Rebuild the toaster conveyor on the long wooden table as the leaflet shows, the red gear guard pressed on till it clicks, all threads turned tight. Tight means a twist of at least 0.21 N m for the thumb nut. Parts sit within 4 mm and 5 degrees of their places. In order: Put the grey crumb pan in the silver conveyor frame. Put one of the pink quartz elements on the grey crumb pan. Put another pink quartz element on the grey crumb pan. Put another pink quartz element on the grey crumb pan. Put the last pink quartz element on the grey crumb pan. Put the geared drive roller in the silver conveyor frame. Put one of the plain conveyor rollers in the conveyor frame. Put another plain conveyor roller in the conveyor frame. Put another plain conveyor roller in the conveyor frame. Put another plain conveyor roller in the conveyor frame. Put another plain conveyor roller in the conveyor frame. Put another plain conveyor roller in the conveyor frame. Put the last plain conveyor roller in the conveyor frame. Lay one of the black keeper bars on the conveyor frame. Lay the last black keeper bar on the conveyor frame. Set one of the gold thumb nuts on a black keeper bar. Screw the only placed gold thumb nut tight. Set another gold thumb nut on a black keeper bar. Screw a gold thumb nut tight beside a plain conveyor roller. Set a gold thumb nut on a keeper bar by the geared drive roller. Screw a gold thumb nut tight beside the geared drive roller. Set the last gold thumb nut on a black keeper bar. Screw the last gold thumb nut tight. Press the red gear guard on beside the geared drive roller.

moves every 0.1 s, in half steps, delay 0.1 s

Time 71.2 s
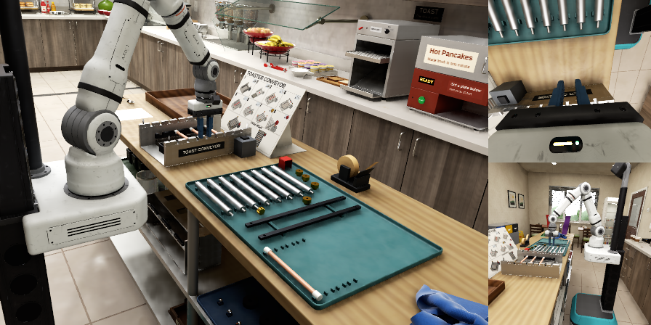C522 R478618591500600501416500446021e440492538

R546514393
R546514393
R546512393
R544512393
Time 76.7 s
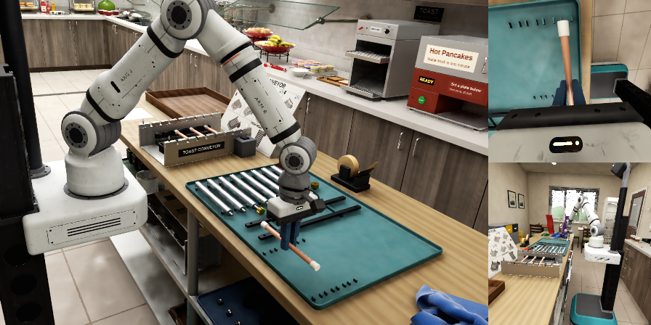C522 R538631462501600500416501446011e476506481

R452482608501498503500
R452486608
R452486608500498500500
R451484609
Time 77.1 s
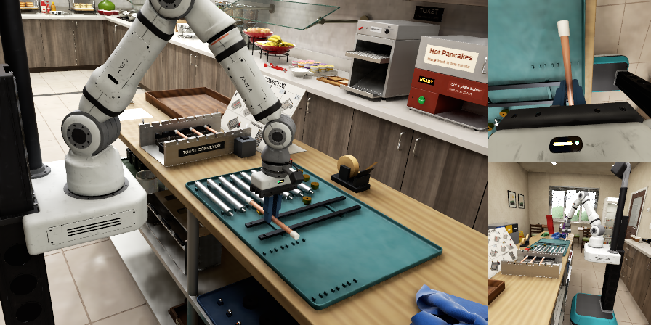C522 R526627486500600500416500445011e466497495

R451484609502498501500
R452486608502498501500
R452486608
R451486609502498501500
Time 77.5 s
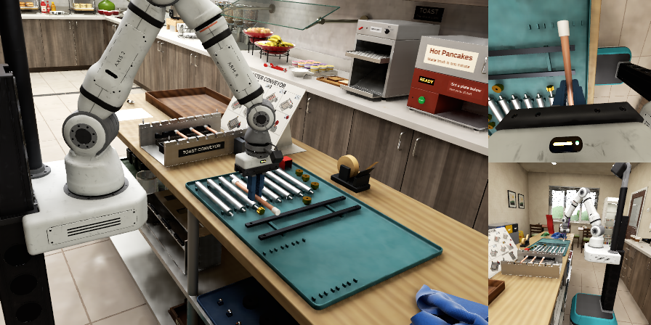C522 R517624504500600500417500444011e460493503

R451484609502498501500
R454486608502498501500
R454486608
R451486609502498501500
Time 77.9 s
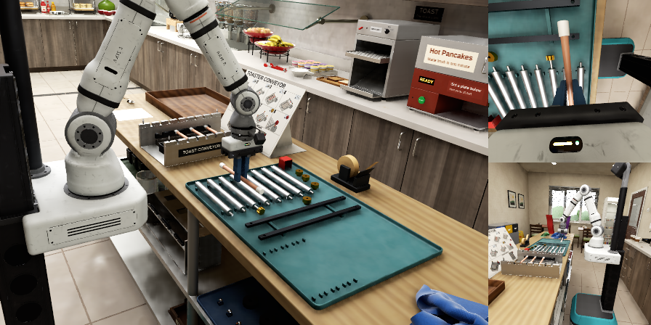C522 R507621526500600500418500443011e452489512

R451484609
R451484609502498501500
R453486610
R451486609502498501500
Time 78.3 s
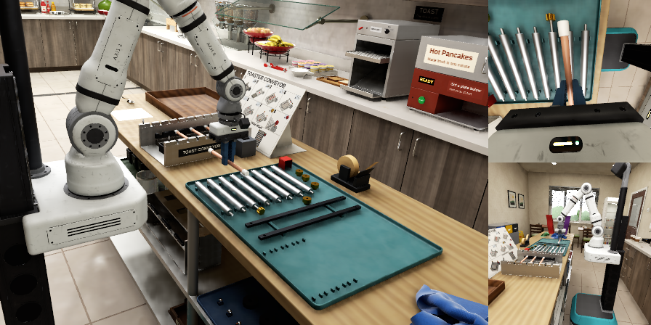C522 R497618547500600500418500442011e445488520

R449488609
R447490608
R444492606
R440496605
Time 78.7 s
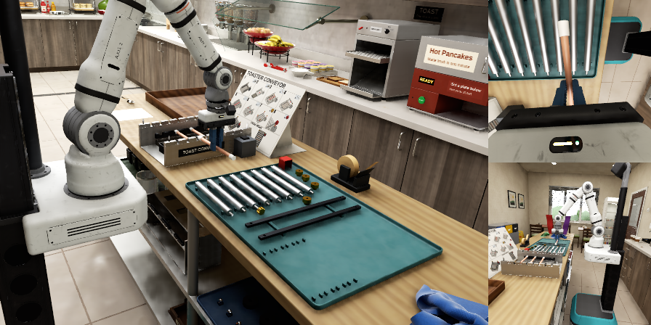C522 R486616569500600500419500442011e440488527

R438498604502498501500
R434500602
R433500601
R431502600
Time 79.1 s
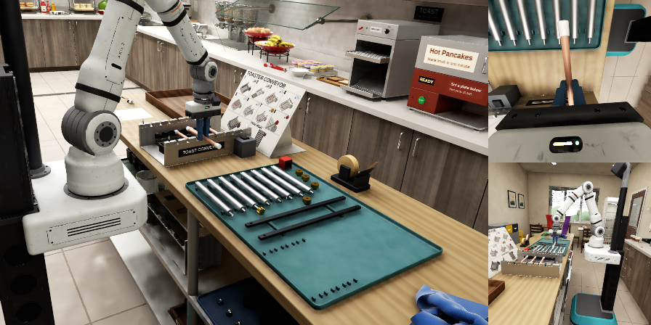C522 R472615591500600500419500441011e436490538

R432504599
R433504595
R438504589
R451502570
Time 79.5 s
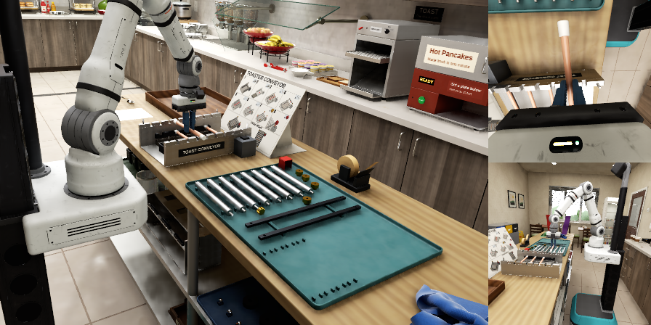C522 R459616608500600500419500441011e433493546

R467502549
R484500526
hold
hold
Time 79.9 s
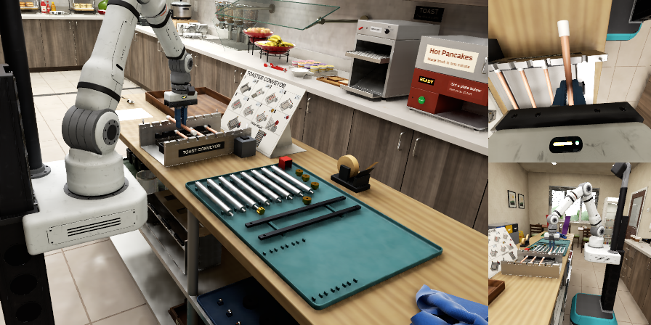C522 R452616618500600500419500441011e430496552

hold
hold
R485502519
R471506540
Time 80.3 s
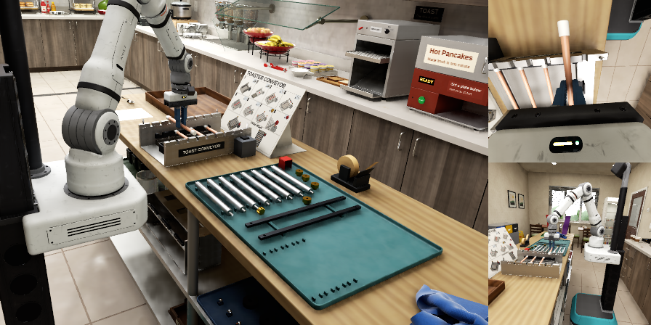C522 R452616619500600501419500441011e430496553

R455512561
R450520567
R462536551
R479552528
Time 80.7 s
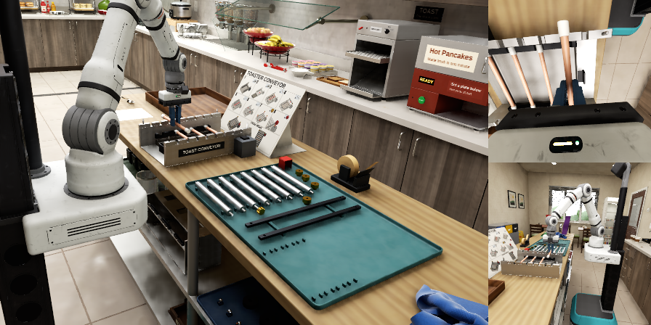C522 R444619629500600500419500441011e427500560

R494562508
R499564502
R500556500
R500546500
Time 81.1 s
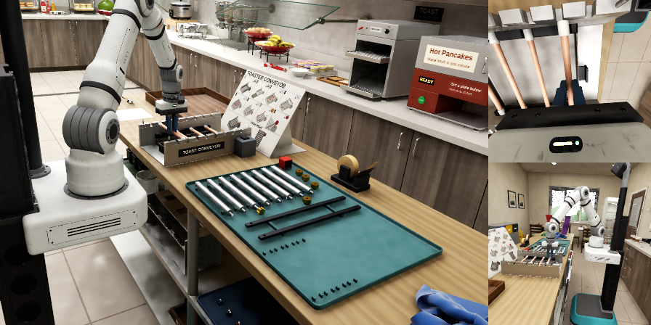C522 R441632633500600500419500441011e428508569

R501534498
R501526498
R500516500
hold
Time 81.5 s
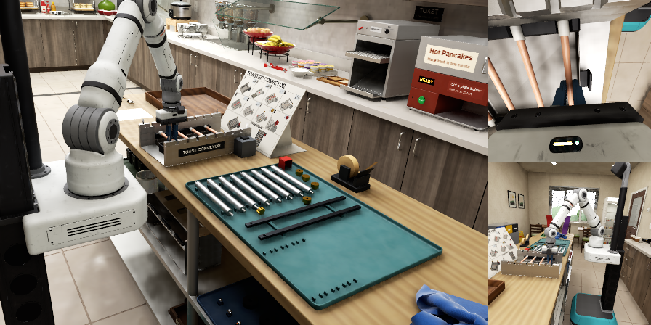C522 R441639632500600500419500441011e429511572

hold
R500500500500500500510
hold
hold
hold
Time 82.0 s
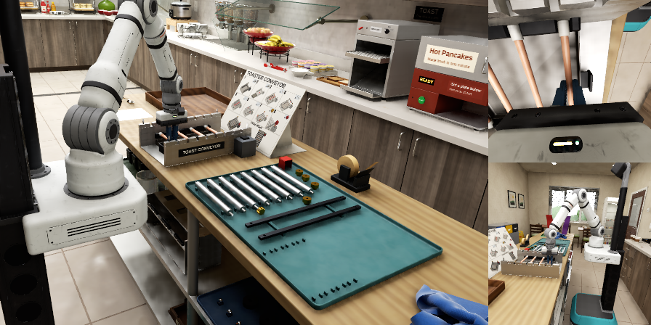C522 R441639633500600500419500441018e429511572

hold
hold
R500472500
R501442498
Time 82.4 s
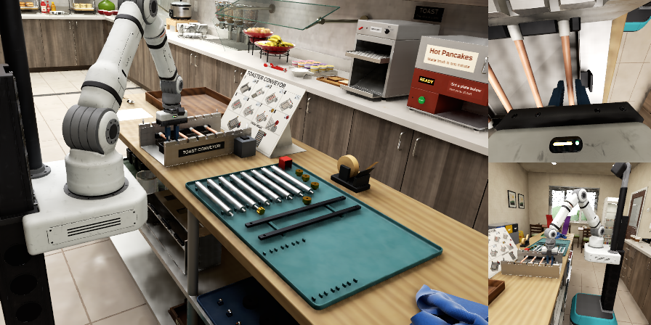C522 R441639633500600500419500441021e429511572

R502410495
R508398486500502500511
R530410463
R553434436498504499500
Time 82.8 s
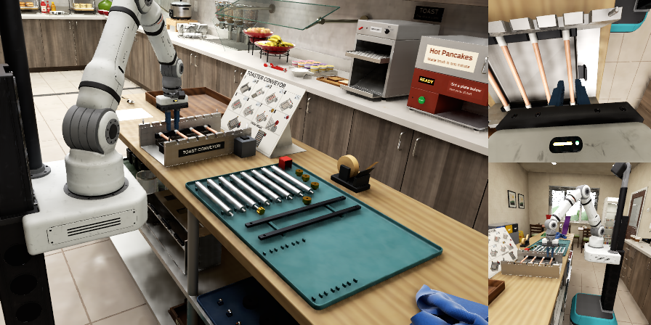C522 R442621631500600501419500442021e427503564

R569468415498506499500
R573490410500508500500
R575508406
R577516407498504499500
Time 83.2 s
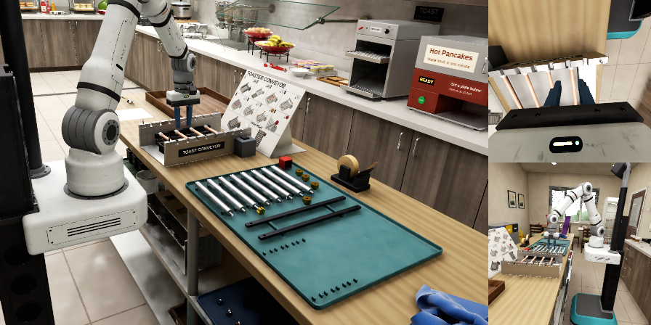C522 R456615614500600501416500445032e431495551

R577524407
R574528408498502499500
R573532410
R573536410
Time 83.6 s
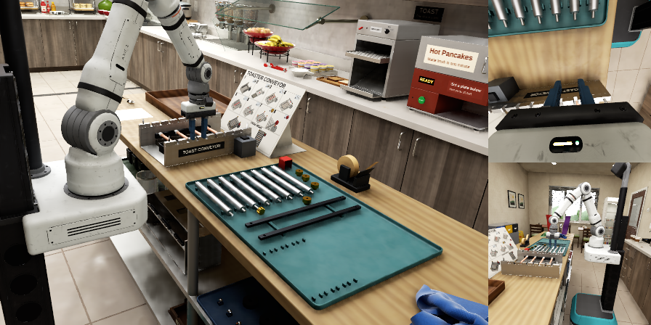C522 R472620596500600500416500446032e438493543

R573538410
R572538412
R570536413
R565534419
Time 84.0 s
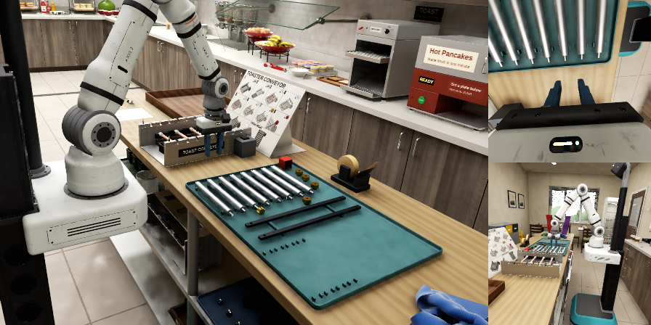C522 R488628577500600501416500446032e450495538

R550526437
R537518457
R519510478
hold
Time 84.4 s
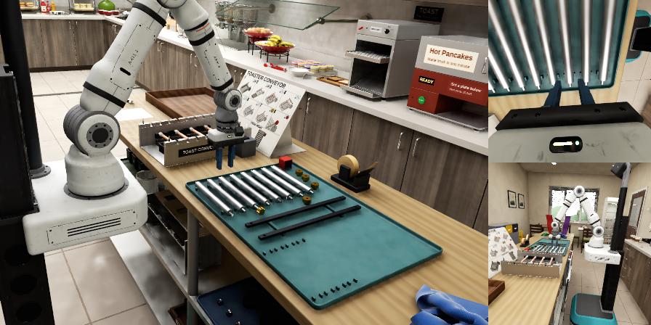C522 R496632567500600500416500446032e455496535

hold
hold
hold
hold
R513506482
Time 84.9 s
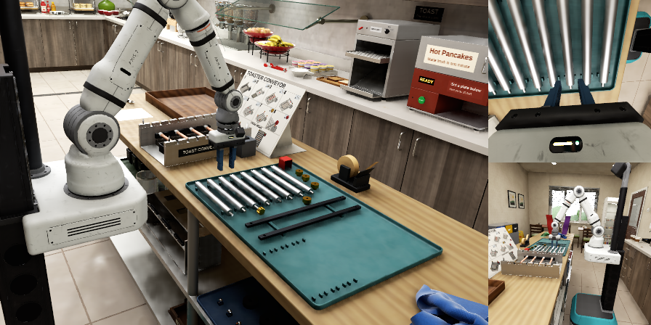C522 R496633567500600500416500446032e456497535

R527516459
R540528435
R544538427
R536544439
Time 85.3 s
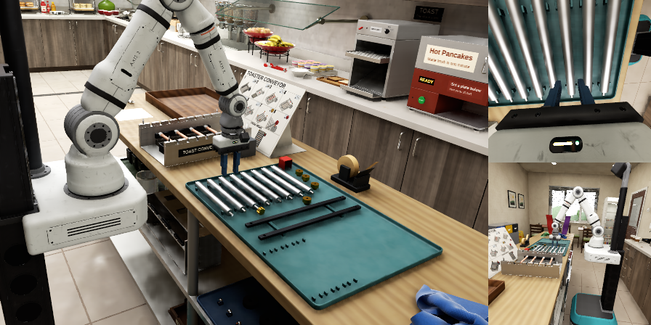C522 R501636560500600500416500446032e460498533

R525546459
R513544482
R505542494
R500526500
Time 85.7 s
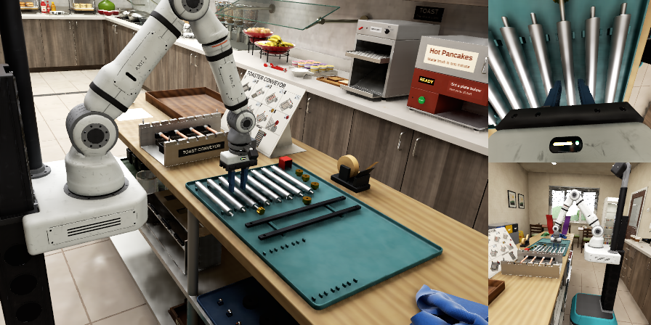C522 R507645551500600500416500446032e469503531

R500510500
hold
hold
R500500500500500500468
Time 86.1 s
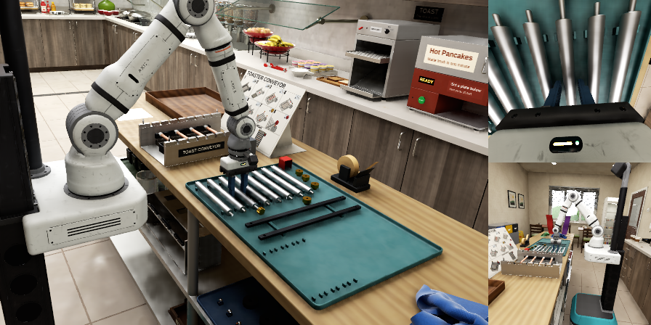C522 R507648551500600500416500446032e472506532

hold
hold
hold
hold
hold
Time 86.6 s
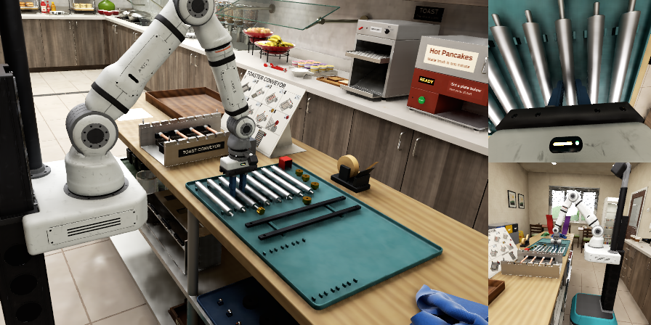C522 R507648551500600500416500446022e472506532

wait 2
R500472500
R503444503
R509416519
R519408541
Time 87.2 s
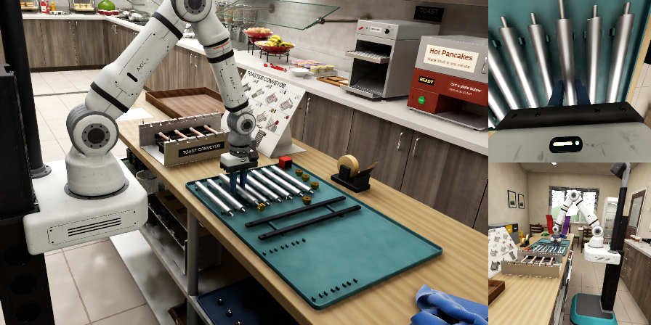C522 R507643551500600500416500446022e468503530

R532420571500498500500
R542440591500496500500
R548458603
R551466606500496500500
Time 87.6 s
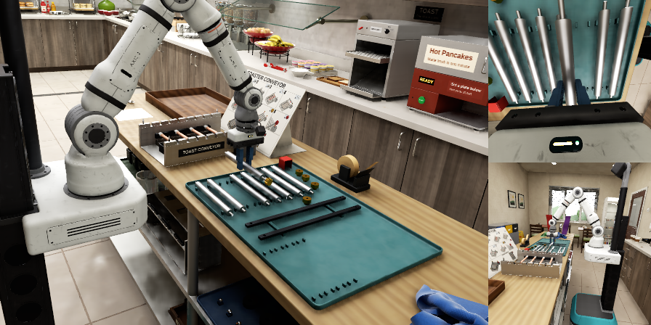C522 R512628563500600500416500445022e461498532

R548470607
R548470607500496500500
R548470609
R545470610502496501500
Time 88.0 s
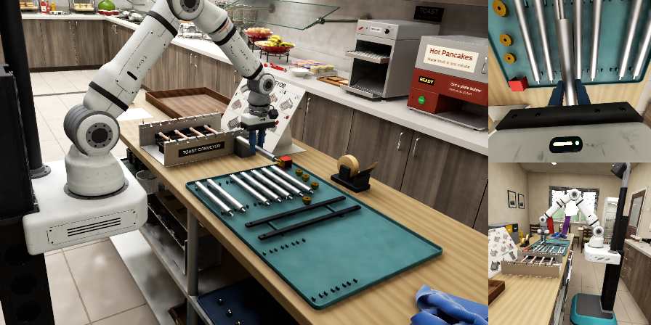C522 R523620588500600499418499443022e466507544

R531474612
R515478614
R490484616501498498500
R471488614
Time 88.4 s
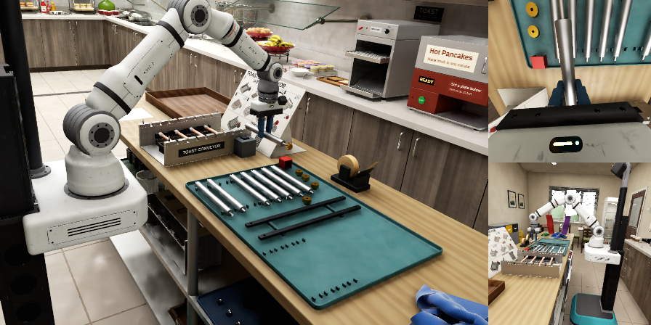C522 R528616608499600500418499442022e468514552

R451494609
R438498604
R431502600
R430502598
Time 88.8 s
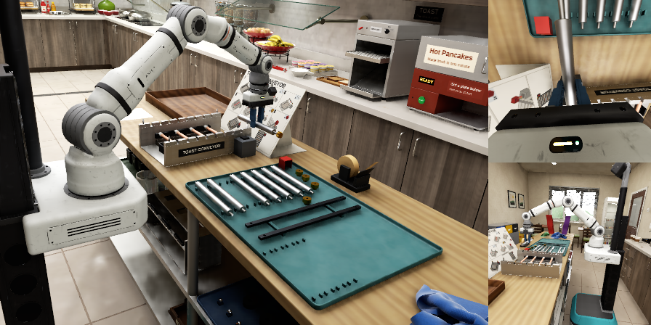C522 R519615630500600500419500441022e465521564

R431502594
R437502588
R449500569
R463500547
